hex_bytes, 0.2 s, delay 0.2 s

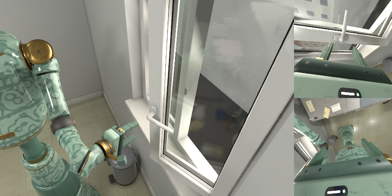R -502 382 340, 0 100 0, -90 0 -43, 110. L -62 588 459, 65 23 72, -19 97 -14, 61. Camera 2030, -1 68 74, 100 2 0

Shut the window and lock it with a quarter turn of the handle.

80080080080080080000085F7F38EA9067C87CC72E
